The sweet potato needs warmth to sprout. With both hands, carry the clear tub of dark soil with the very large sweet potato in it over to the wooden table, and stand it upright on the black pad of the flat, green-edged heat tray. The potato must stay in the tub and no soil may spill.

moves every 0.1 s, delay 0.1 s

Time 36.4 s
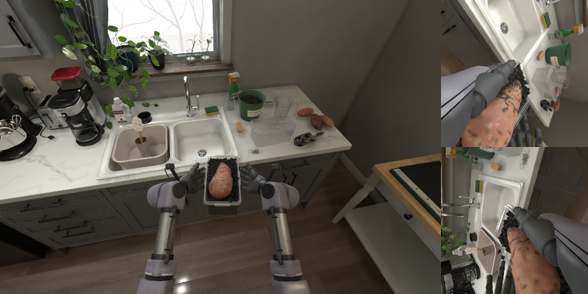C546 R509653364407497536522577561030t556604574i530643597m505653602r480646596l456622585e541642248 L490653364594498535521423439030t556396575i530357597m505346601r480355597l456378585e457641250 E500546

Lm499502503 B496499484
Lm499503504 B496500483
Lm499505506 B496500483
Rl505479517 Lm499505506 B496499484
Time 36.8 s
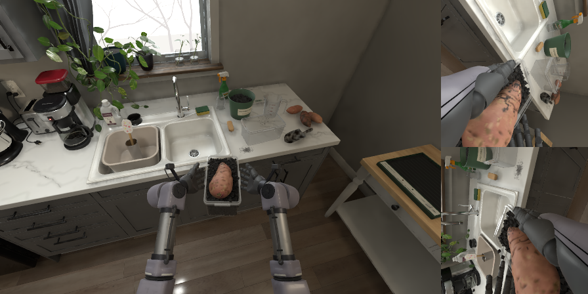C546 R510654364407498536522577561030t556604574i530643597m505653602r480646596l456622585e541642248 L491653364594497535521424439030t556396575i530357597m505345601r480355597l456378585e457641250 E500546

Rm500498503l505479517 Lm499506506 B496499485
Rl505479517 B496499487
Rl505479517 Ll505521517 B497499489
Lm499502501 B498499491
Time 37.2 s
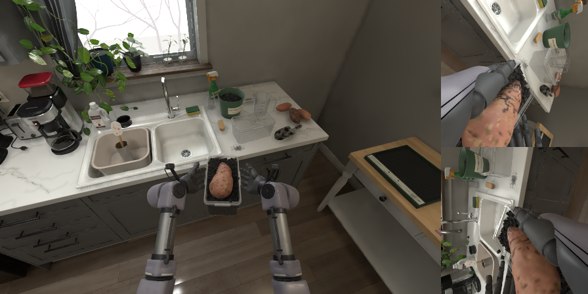C546 R510654364407498536522577561030t556604574i530643597m505654601r480646596l456622585e540642249 L491653364594497535521423439029t556396575i530357597m505347603r480355597l456378585e457641250 E500546

Rl505478517 B498500493
Lm499501501 B499500496
Lm499501501l505522517
Lm499501502 B499500498
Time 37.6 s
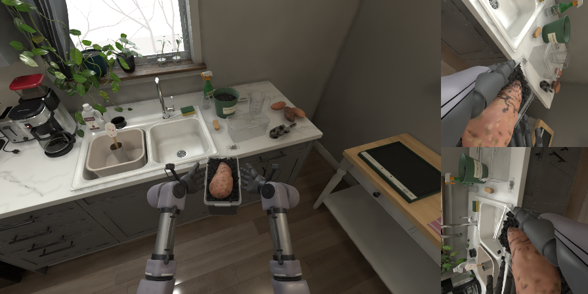C546 R510653364407498536522576561030t556604574i530643597m505654601r480646597l456622585e540642249 L491653364594497535521423439029t556396575i530357597m505347602r480355597l456378585e457641250 E500546

Lm499501502 B499500496
B498500493
Rm500496503 Lm499502502 B498499490
Rl505479517 Ll505521517 B497499488
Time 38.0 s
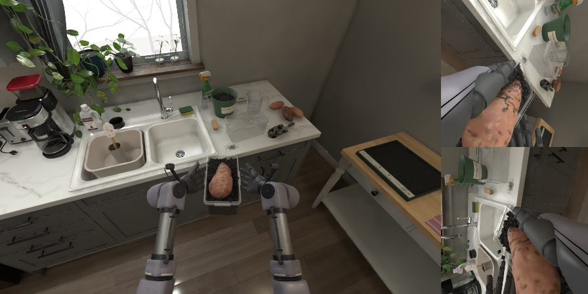C546 R509654364407497536522577561030t556604574i530643597m505654601r480646597l456622585e540642249 L490653364594498535521423439030t556396575i530357597m505346601r480355597l456378585e457641250 E500546

Rm500497502l505479517 Lm499502503l505521517 B496499487
Rm500497503l505479517 Lm499502502l505521517 B496499485
Rl505479517 Ll505521517 B496499484
Rr503472522l505479517 Lm499503503l505521517 B496499484
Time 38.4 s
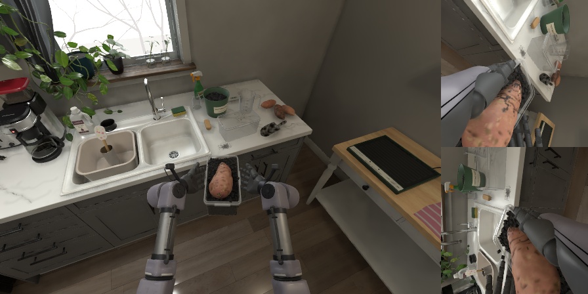C546 R509654364407497536521577561029t556604574i530643597m505653602r480646596l456622585e540642249 L490653364594498535521424439030t556396575i530357597m505346601r480355597l456378585e457641250 E500546

Rl505478517 Lm499502502l505521517 B496499484
Rm500497504 Lm499502502l505521517 B496500484
Lm499502502l505521517 B496500485
Lm499502502l505521517 B496499486
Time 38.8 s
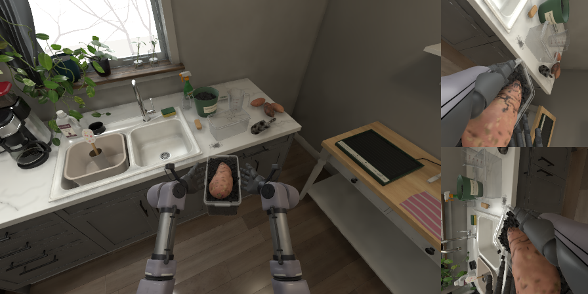C546 R510654364407498536522577561029t556604574i530643597m505653602r480646596l456622585e540642249 L491653364594498535521423439029t556396575i530357597m505347602r480355597l456378585e457641250 E500546

Rm500498502 Ll505521517 B497499488
Lm499502503l505521517 B497499490
Rm500499502 Lm499502503l505521517 B498500492
Rm500498503l505479517 Ll505521517 B499500495
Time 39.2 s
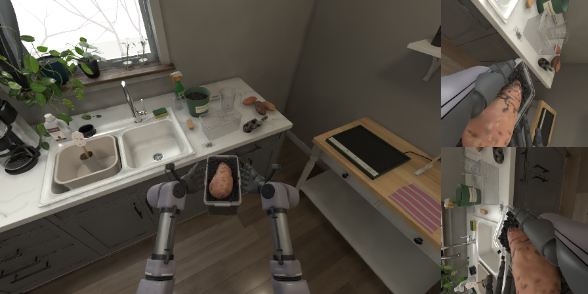C546 R510653364407498536522577561029t556604574i530643597m505653602r480646597l456622585e540642249 L491653364594498535521423439030t556396575i530357597m505347602r480355597l456378585e457641250 E500546

Rm500498502l505479517 Lm499502502l505521517
Rm500498502l505479517 Lm499502503l505521517 B499500498
Rm500498502l505479517 Lm499502503l505521517 B499500496
Rl505479517 Lm499502502l505522517 B498499494
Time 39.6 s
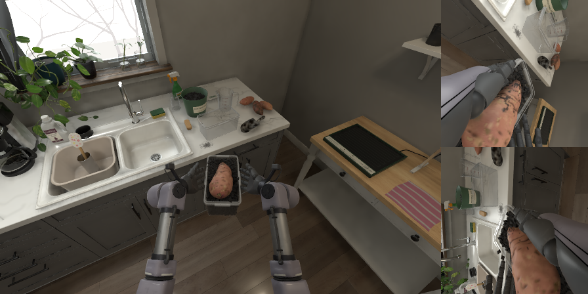C546 R509653364407498536522577560030t556604574i530643597m505653602r480646596l456622585e540642249 L490653364594498535521424439030t556396575i530357597m505346602r480355597l456378585e457641250 E500546

Rm500498503l505479517 Lm499503503 B498499492
Rl505479517 Lm499503503 B497499489
Rl505478517 Lm499504504 B497500487
Rm500498502 Lm499502502l505520516 B496500486
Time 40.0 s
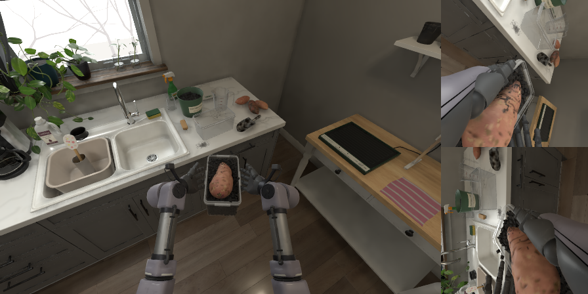C546 R510654364407498537522577560030t556604574i530643597m505655600r480646596l456622585e540642249 L490653364594498535521424439030t556396575i530357597m505346601r480356598l456379586e457641250 E500546

Lm499504503l505520516 B496499484
Lm499502502r503526520l505520516 B496499483
Rm500496504 Lm499504503l505520516 B496499484
Lm499502501r503525519l505519516 B496499484
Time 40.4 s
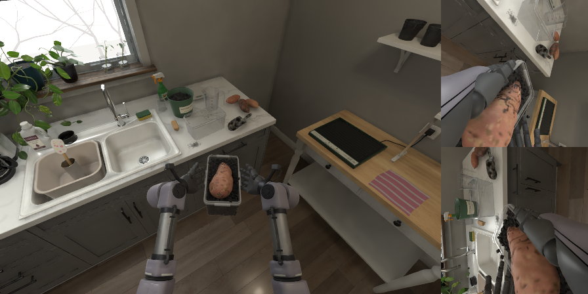C546 R510654364407498537522577560030t556604574i530643597m505654601r480646596l456622585e540642249 L490653364594498535521424439030t556396575i530357597m505346602r480356598l456379586e457641250 E500546

Rm500496504 Lm499504502r503525519l505519516 B496499484
Rm500496504 Lm499502500r503525519l505519516 B496499486
Rm500496504 Lm499501499l505519516 B496499488
Rm500496505l505479517 Lm499500499l505519516 B497500489
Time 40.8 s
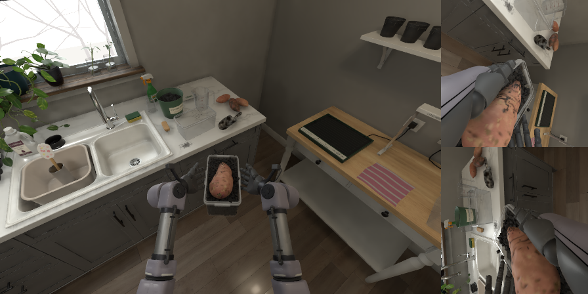C546 R510654364407498537522577560029t556604574i530643597m505653602r480646597l456622585e540642249 L491653364594497535521424439029t556396575i530357597m505348602r480355597l456377585e457641250 E500546

Rl505479517 Lm499499497l505519516 B498500491
Rl505479517 Lm499498497l505519516 B499500494
Rm500497503l505479517 Lm499498497l505520517
Rl505479517 Lm500500501l505521518 B500500499
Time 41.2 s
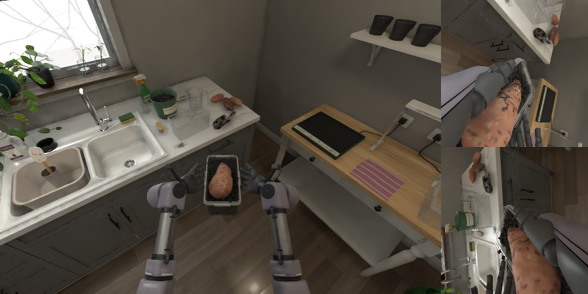C546 R509653364407497536522577561029t556604574i530643597m505653603r480646597l456622585e540642249 L491653364594497535520423439030t556396575i530357597m505346598r480354596l455376583e457641250 E500546

Rm500498503l505479517 Lm500502504r503528522l505521518 B499499497
Rl505479517 Lm500500502l505521518 B498499493
Rl505479517 Lm500501503r503529523l505521518 B497499490
Rm500496504l505479517 Ll505521518 B496500487
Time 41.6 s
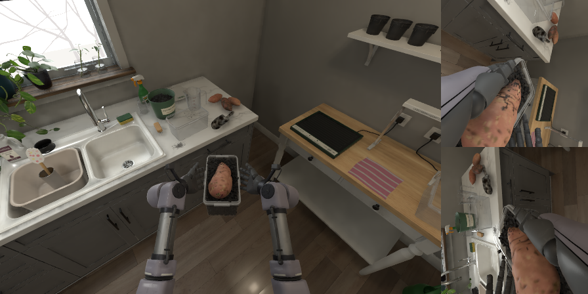C546 R509653364407497536521577561030t556604574i530643597m505654601r480646597l456622585e540642249 L491653364594498535521423439030t556396575i530357597m505345599r480354596l455376584e457641250 E500546

Rm500495506l505479517 Ll505521518 B496500483
Rm500495505l505479517 Lm500503504l505521518 B495499480
Rm500497503l505479517 Ll505521518 B494498479
Rm500493507l505479516 Ll505521518 B494498477
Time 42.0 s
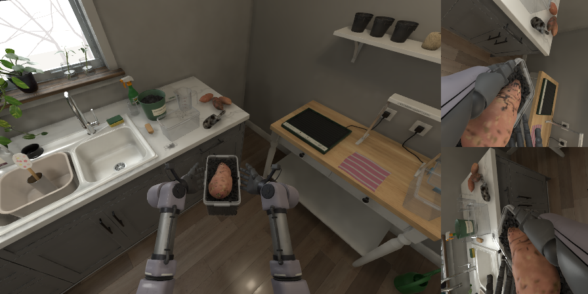C546 R509653364407497536521577561030t556604574i530643597m505655601r480645597l456622586e540642249 L490653364594498535521423439031t556396575i530357597m505344599r480354596l455376584e457641250 E500546

Rm500492507 Lm500504505l505521518 B494499475
Rm500497502l505480515 Lm500505505l505521518 B493499474
Rm500498501r503475519l505482514 Lm500505506l505521518 B493499473
Rm500498500r503476518l505482514 Lm500505506l505521518 B493499473
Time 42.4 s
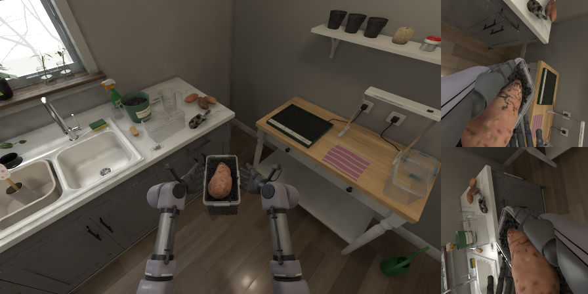C546 R510653364407497537522576561029t556604574i530643597m505652604r480643599l456620588e540642249 L490653364594498535521423439031t556396575i530357597m505344599r480354596l455377584e457641250 E500546

Rm500498500r503476518l505483513 Lm500505506l505521518 B493499473
Rm500498500 Ll505521518 B493498473
Rm500498500l505482514 Lm500505505l505521518 B494498475
Ll505521517 B494499477
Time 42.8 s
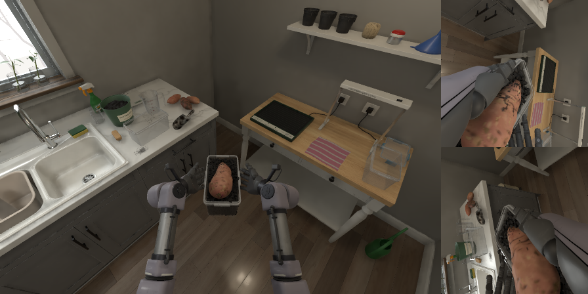C546 R509654364407497536522577561029t556604574i530643597m505652602r480646596l456622585e541642248 L491653364594497535521423439030t556396575i530357597m505346602r480355596l455377584e458641250 E500546

Rl505481516 Lm500504504l505521517 B494499478
Rm500499501l505481517 Lm500504504l505521517 B495499480
Rm500498502l505480517 Ll505521517 B496499483
Rm500499501r503472522l505480517 Ll505521517 B496499487
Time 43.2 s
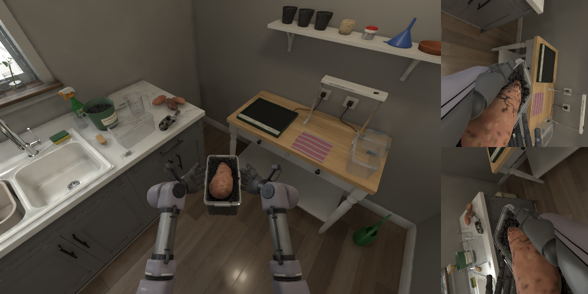C546 R510654364407498536522577560029t556604574i530643597m505652601r480646595l455623584e540642248 L491653364594497535520423439029t556396575i530357597m505348603r480355597l456378585e457641250 E500546

Rm500498503r504471523l505479518 Lm500504504 B497500490
Rm500499502l505479518 B498500493
Rm500498504l506478518 Ll505521516
Rl506478518
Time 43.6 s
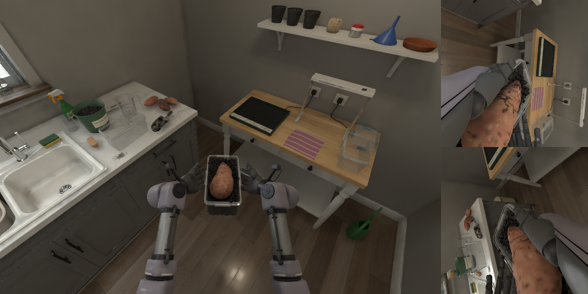C546 R509654364407497536522577560030t556604574i530643597m505653600r480646595l455623584e540642249 L491653364594497535520423439029t556396575i530357597m505348603r480355597l456378585e457641250 E500546

Rm499496505l506478518 Lm500503504l505520516
Rm499496505l506478518 Ll505520516
Rl506477518 Lm500502503l505520516
Rl506477518 Lm500502502l505520516
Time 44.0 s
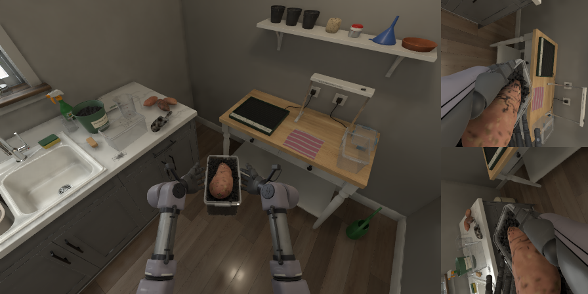C546 R509654364407497536522577560030t556604574i530643597m505654601r480646595l456623584e540642249 L491653364594497535521424439029t556396575i530357597m505347603r480355597l456378585e457641250 E500546

Rl506477518 Ll505520516
Rm499497504l506478518 Ll505520517
Rl506478518 Ll505520517
Rl506478518 Ll505520517
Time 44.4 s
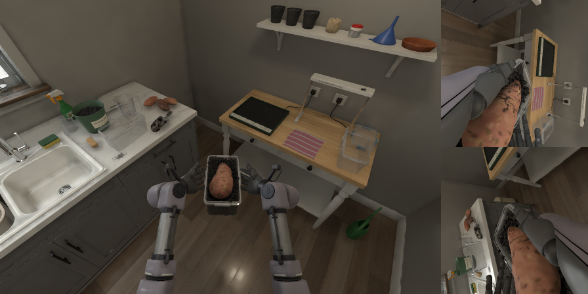C546 R509654364407497536522577560030t556604574i530643597m505653602r480646596l456622585e540642249 L490653364594498535521424439029t556396575i530357597m505347602r480355597l456378585e457641250 E500546

R500498503500500500500r503472522l506478518 L500498503500500500500m500502503l505521517
Rl506478517 L501498503l505520517
R486490503502497512500r503476515l504486509 L515490503502500488500m500500501r503521514l504514509
R475474506505495522500m500500499r502482511l503489506 L528476505503499480500m500499498r502518511l503510506
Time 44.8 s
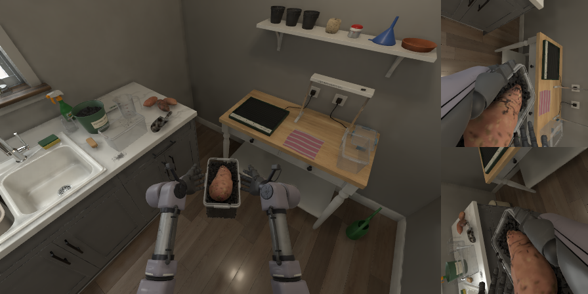C546 R511657363407505537527576558029t556604574i530643597m505651605r481635607l458611596e540642249 L489656364594505535526424440029t556396575i530357597m505348604r481365607l458388595e457641250 E500546

R472473507505496520500m500499500r502481513l503492506 L532476506503500482500m500499499r502518512l503510507
R472479505503497516500m500497503r503480515l504488509 Lm500500499r503520515l504514511
Rm500497504r503479517l503488510 Lm500501501r503520517l504514512
Rm500494507r503479518l504487511 Lr503521518l504514512
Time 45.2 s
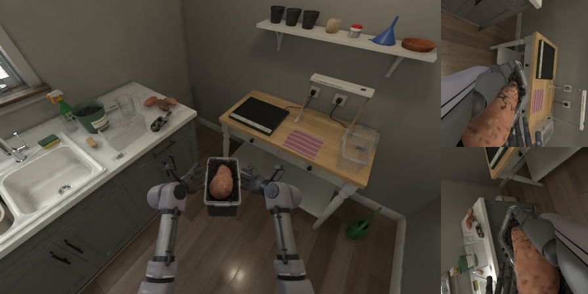C546 R511653364406496535519576561032t556604574i530643597m505657597r480643599l456619588e542642249 L490653364593498537523424439031t555396575i530357597m505344599r480356598l456379587e458641249 E500546

R473483504m500493509r503479518l504487511 Lm500503503l504514512
Rm500492510r503480518l504487511 Ll504514513
Rm500492511l504488511 L525485504r503523520l504514513
Rm500491512l504488511 Lm500504504l504514513
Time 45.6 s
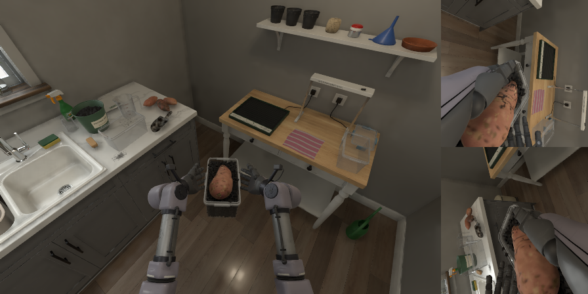C546 R511654364406496535520577561032t556604574i530643597m505658595r480646596l456620587e542642249 L490653364593499537523424439031t555396575i530357597m505344599r480354596l456378585e458641249 E500546

Rm500490512r503478520l504488511 Lm500504504r503524520l504515513
Rm500488513r503477520l503488511 Lm500505504l504515514
Rm500488514r503477520l503488511 Lr503525521l504515514
Rm500487514r503477520l503489511 Lm500504502l504514513
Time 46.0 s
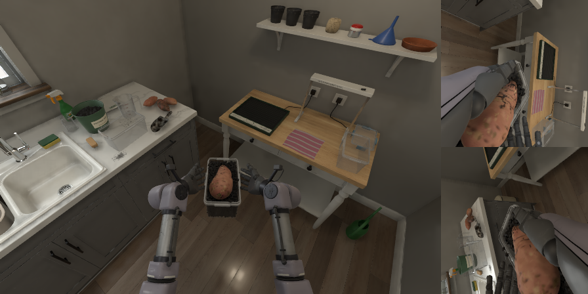C546 R511654364406496535520577561032t556604574i530643597m505658596r480646596l456621586e542642249 L490653364593498538523424440031t555396575i530357597m505343598r480354596l456378585e458641249 E500546

Rm500489513r503477520l503489511 Lm500506505r503525521l504515514
Rm500486515l503489511 Ll504515514
Rm500487514r503476520l503489511 Lm500506507r503526522l504515514
Rm500485516r503476520l503489511 Ll504515514
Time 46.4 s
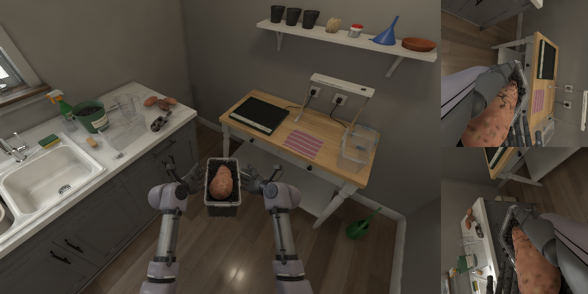C546 R511653364407496535520577561032t556604574i530643597m505658596r480646596l456622586e542642249 L491653364593499538523424440031t555396575i530357597m505344597r480354596l456378585e458641249 E500546

Rr503476520l503489510 Lm500506508l504515514
Rm500485516r503476520l503490510 Lr503526522l504516514
Rm500484517r503476520l503490510 Lm500507509r503526522l504516514
Rm500483517r503476520l503490509 Lm500508509r503526522l504516514
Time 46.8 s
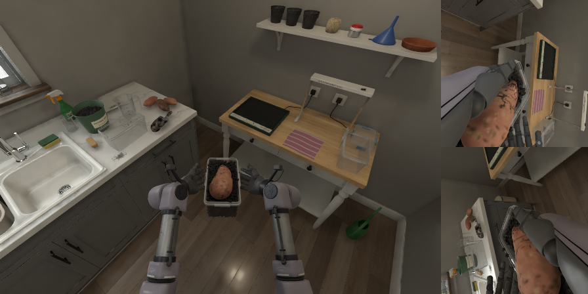C546 R511653364407496536520577561032t556604574i530643597m505657597r480645597l456621586e542642249 L490653364593499538523424440031t555396575i530357597m505344597r480354596l456378585e458641249 E500546

Rm500482518r503476520l503490510 Lm500508510l504516514
Rm500481519r503476520l503490509 Ll504515514
Rr503476520l503491509 Lm500509510l504515514
Rm500480519r503476520l503491509 Lm500508509l504515514
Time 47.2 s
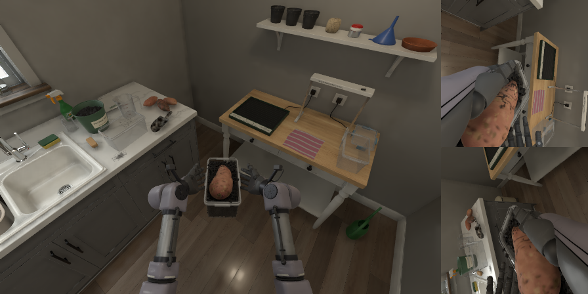C546 R511653364407496536520577561032t556604574i530643597m505657597r480645597l456621586e541642249 L490653364593499538523424440031t555396575i530357597m505344598r480354596l456378585e458641249 E500546

Rm500479520r503476520l503491509 Lm500509510l504515514
Rr503476520l503491509 Lr503526521l504515514
Rm500478521r503476520l503491508 Ll504515514
Rr503476520l503492508 Lm500509511l504515513
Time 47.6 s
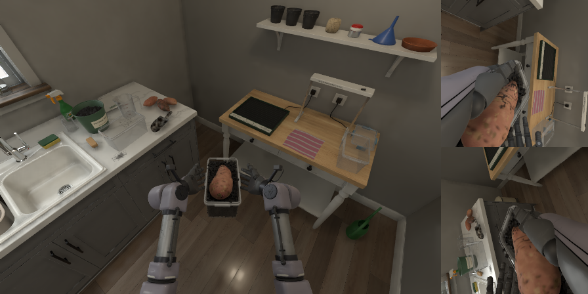C546 R511653364407496536520577561031t556604574i530643597m505657597r480645597l456621586e541642249 L490653364592499538524424440031t555396575i530357597m505344599r480354596l456378585e459641248 E500546

Rm500477521r503476520l503492508 Lm500510511l504515513
Rm500476522l503491509 Lm500511512l504514513
Rm500475523l503491509 Ll504514513
Rl503492508 Lm500511512l504514513
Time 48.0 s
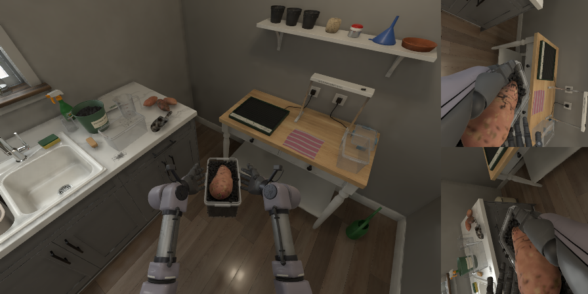C546 R511653364407496536521577561031t556604574i530643597m505657597r480645597l456621586e541642249 L490653364592499538524424440031t555396575i530357597m505344599r480355597l456379586e459642248 E500546

Rm500474523l503492508 Ll504514513
Rm500472524l503492508 Lm500512512r503525520l504514512
Rl503492508 Lm500513513r503524520l504514512
Rm500471525l503492508 Lr503524520l504514512
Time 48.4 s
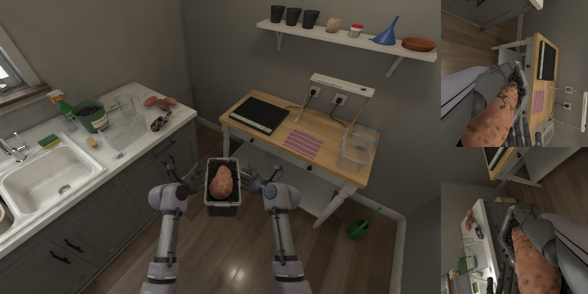C546 R511653364407496537521577561031t556604574i530643597m505657598r480645597l456621586e541642249 L490653364592499538524424440031t555396575i530357597m505345600r480355597l456378586e459642248 E500546

Rm500470525l503493508 Lm500513513r503524520l504514512
Rl503493508 Lm500514514r503524520l504514512
Rm500469525r503476520l502493507 Ll504514512
Rr503476520l502493507 Lm500515514l504514512
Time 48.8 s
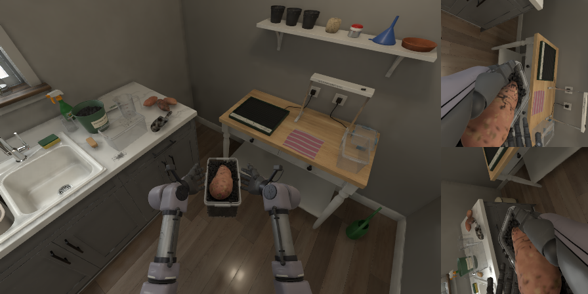C546 R511653364407496537521577561031t556604574i530643597m505656598r480645598l456621586e541642249 L490653364592499539524424440030t555396575i530357597m505345600r480355597l456379586e459642248 E500546

Rm500469525l502493507 Ll504514512
R474484504l502494506 L526484505m500515515l504514512
R474484508l502495506 L525485509m500515515l504514512
R475484513r503477519l502495506 L524485515r503523519l504514512
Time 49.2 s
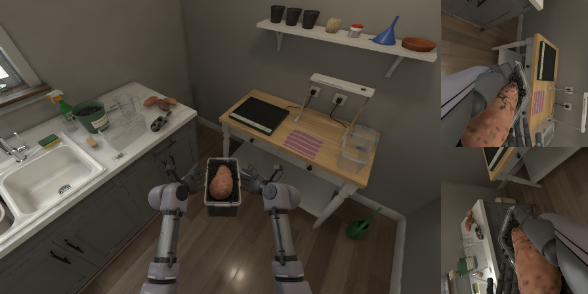C546 R511654364407496537521577561031t556604574i530643597m505656599r480644598l456621587e541642249 L490653364592499539524424440030t555396575i530357597m505345600r480355598l456379586e459641249 E500546

R476483519r503477519l502495506 L523484521m500516515l504514512
R476483523l502494507 L523483525m500516516l504514512
R476484522r503477518l503493507 L524483524m500517516r503523519l504513512
R476484519l503492508 L524484519l504513512
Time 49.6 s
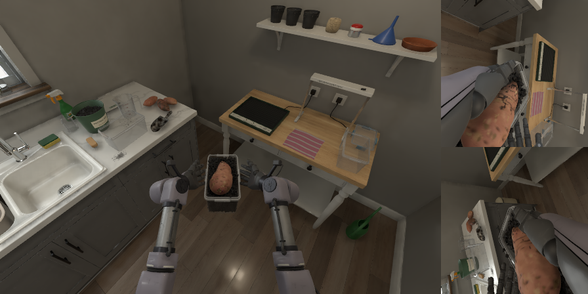C546 R511653371407495537520577561031t556604574i530643597m505656599r480644598l456622586e543636256 L490654372592498538523424440030t555396575i530357597m505346601r480356598l456379586e456636256 E500546

R475485512l503492508 L524485512l504513512
Rr503479517l502495505 Lr503522519l504512511
Rl502495504 Lr503521518l503511510
Rr503480516l502495504 Lm500517515r503521518l503510510
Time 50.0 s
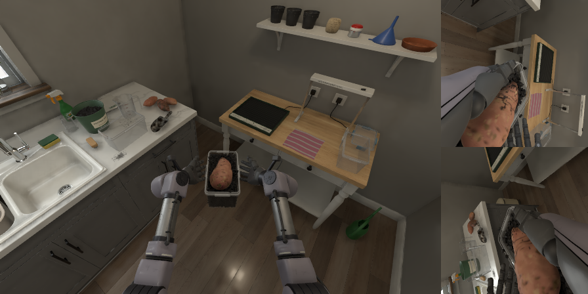C546 R512654374407495537520577561031t556604574i530643597m505655600r480643599l456620588e544634259 L490653375592497539523424440030t555396575i530357597m505346602r480356599l456380587e456634259 E500546

R475483503r503480516l502497503 L525484504502504486500r503521518l503510510
Rr503481516l502496504 Lr503521517l503510510
Rl502496504 L524484504r503520517l503510510 B503501499
Rl502496504 Lr503520517l503510510 B507503497
